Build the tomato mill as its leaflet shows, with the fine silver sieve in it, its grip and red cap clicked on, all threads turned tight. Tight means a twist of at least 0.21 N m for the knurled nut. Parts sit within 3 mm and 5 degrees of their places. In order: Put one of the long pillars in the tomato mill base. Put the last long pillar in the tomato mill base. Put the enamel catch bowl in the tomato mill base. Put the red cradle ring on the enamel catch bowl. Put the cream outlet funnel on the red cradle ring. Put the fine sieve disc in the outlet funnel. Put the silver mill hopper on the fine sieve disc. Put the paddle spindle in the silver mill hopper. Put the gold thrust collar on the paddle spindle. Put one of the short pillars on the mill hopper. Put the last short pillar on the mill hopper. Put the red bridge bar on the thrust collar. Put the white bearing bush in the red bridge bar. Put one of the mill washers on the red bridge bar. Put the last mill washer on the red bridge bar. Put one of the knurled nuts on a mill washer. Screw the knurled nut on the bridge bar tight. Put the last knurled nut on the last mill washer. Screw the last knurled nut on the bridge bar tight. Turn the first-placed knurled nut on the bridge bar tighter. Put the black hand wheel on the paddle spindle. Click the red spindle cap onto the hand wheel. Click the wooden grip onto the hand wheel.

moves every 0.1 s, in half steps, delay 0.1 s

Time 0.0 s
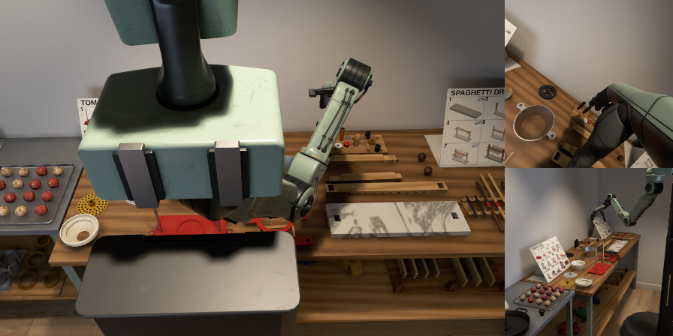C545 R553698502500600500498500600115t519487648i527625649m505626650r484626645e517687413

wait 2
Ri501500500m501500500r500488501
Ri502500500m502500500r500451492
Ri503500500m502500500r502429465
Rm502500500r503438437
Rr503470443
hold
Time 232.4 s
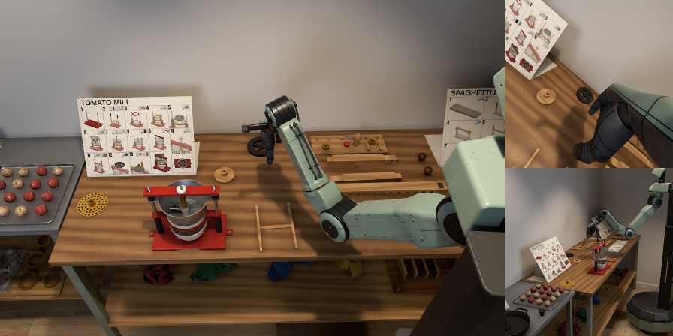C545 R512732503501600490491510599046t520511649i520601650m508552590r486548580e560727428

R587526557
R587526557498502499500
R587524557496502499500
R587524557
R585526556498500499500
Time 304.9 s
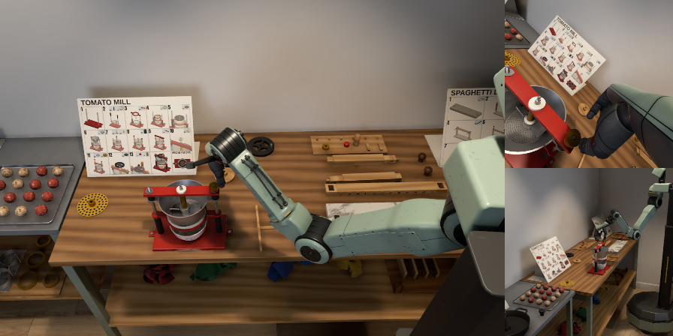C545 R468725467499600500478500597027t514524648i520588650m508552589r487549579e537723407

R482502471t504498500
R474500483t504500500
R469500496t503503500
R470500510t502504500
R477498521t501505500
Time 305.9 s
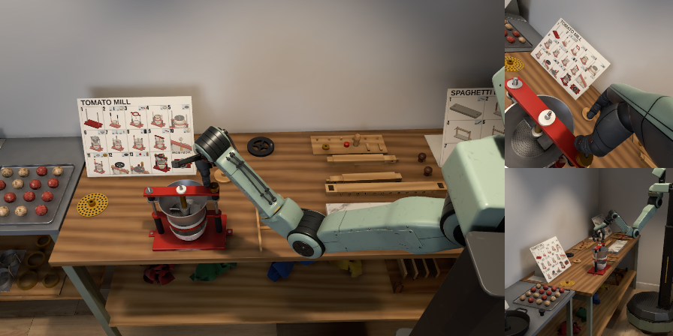C545 R460725470500600500478500598023t524528649i520588650m508552589r487549579e532718409

R535500503t494500499
R534502490t494497500
R526502478t496495500
R516500470t497493501
R506500464t499491501
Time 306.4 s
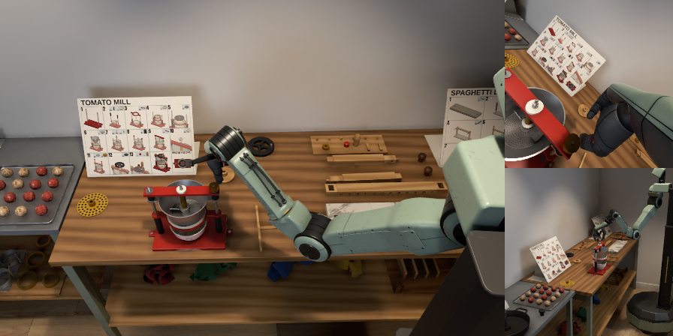C545 R468725468499600500478500597020t516531647i520588650m508552589r487549579e537723407

R493500465t502491502
R480502470t504492501
R471502480t505495501
R465500495t506498500
R470498510t504500500
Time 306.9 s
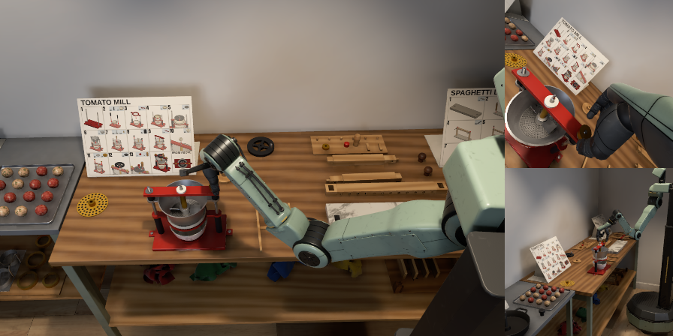C545 R462725461500600500477500597030t519520649i520588650m508552589r487549579e534722404

R477498521t502502500
R486500529t500504500
R497498535t498506500
R508500533t497506500
R520500530t496507499
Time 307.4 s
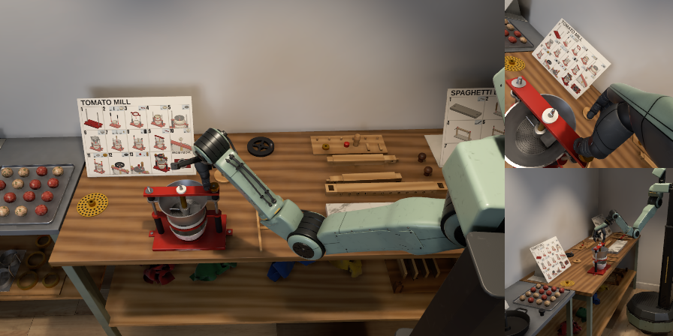C545 R459725468500600500478500597029t525521649i520588650m508552589r487549579e532718408

R532500522t493506499
R538500507t489504499
R536502491t492499500
R529502477t494496500
R515500469t498495500
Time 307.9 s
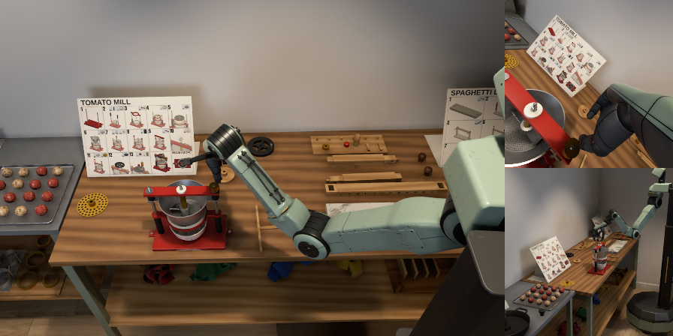C545 R467725469499600500478500598021t515529648i520588650m508552589r487549579e536723408

R503500465t503495501
R494500467t505495501
R482500471t506496501
R471500480t507497501
R465500495
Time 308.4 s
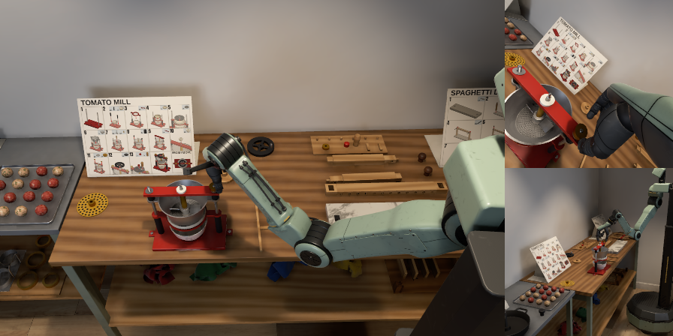C545 R465725461500600500477500597029t518521649i520588650m508552589r487549580e535723404

R468500511t505502500
R474498522
R485498531t501503499
R497498533t499503499
R509500532t497504499
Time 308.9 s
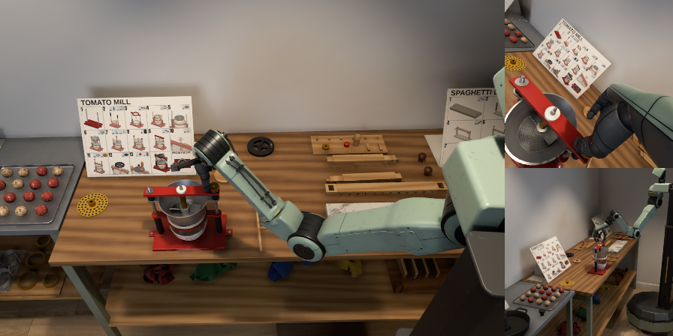C545 R459725467500600500478500597027t524523649i520588650m508552589r487549579e532718407

R519500527t496503500
R529500518t494503500
R535500505t492500500
R534502490t493497500
R529502477t494495500
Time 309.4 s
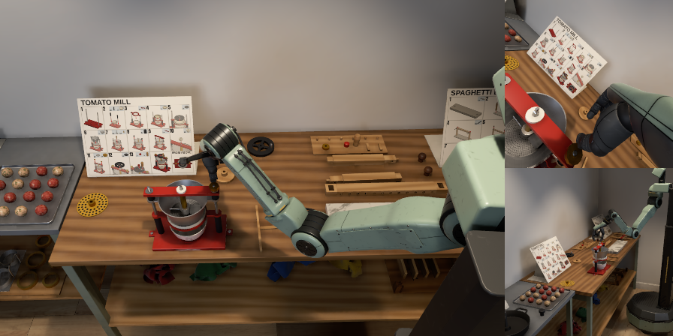C545 R465724471499600500478500598020t521530648i520588650m508552589r487549580e534720409

R520502467t496493501
R507502462t498491501
R493502463t500489502
R480502468t503492501
R471502480t505495501
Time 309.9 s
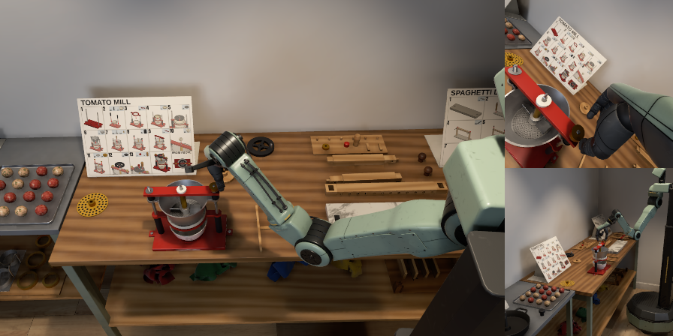C545 R466725462499600500477500597029t515521649i520588650m508552589r487549579e536724405

R468500494t504500500
R475498503t504502500
Rt502504500
Rt501505500
R500500500
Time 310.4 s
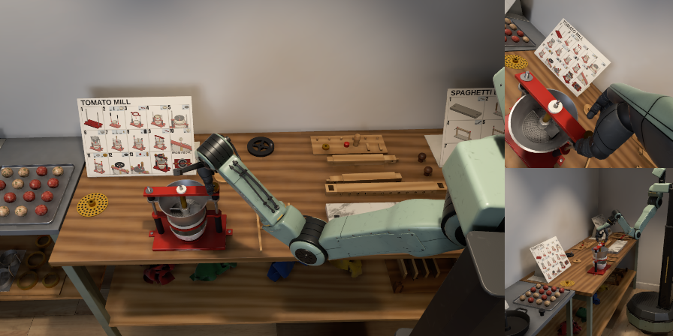C545 R461725462500600500477500597030t520521649i520588650m508552589r487549579e533721404

Rt500505499
R497500507t500505499
R490500520t500506499
R488500530
R496500537t498506499
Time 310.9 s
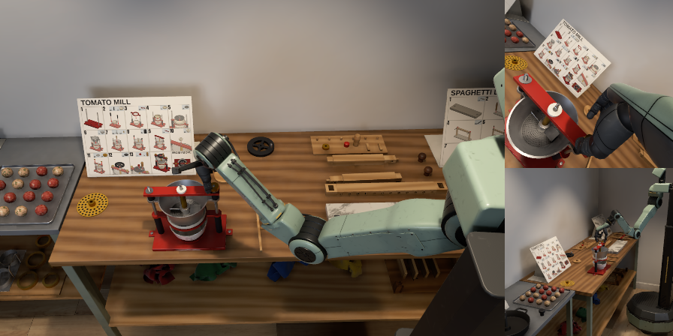C545 R459725465500600500478500597029t522522649i520588650m508552589r487549579e532719406

R509500536t497507499
R522500531
R530498521t494504500
R535500505t494500500
R532500489t498497501
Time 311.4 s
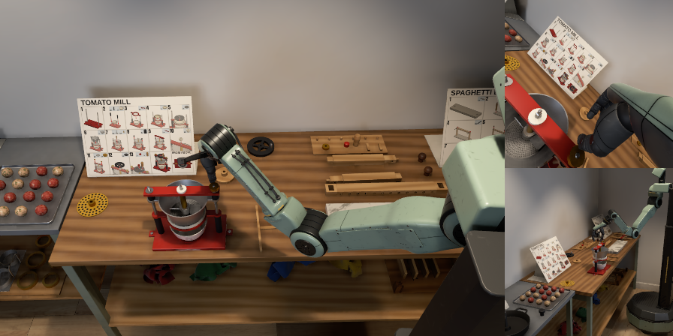C545 R464725471499600500478500597021t519530648i520588650m508552589r487549579e535720409

R524500477t500496500
R514500471t501494501
R503502465t502491501
R493500463t503492501
R485502462t505491501
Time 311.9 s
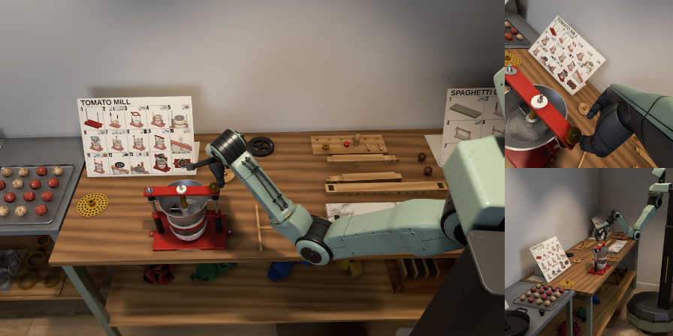C545 R468724465499600500478500597022t515528648i520588650m508552589r487549580e537724406

R483502467
R487500478t503499500
R494496487t500502500
R500488496t499503500
R501482498t499503500
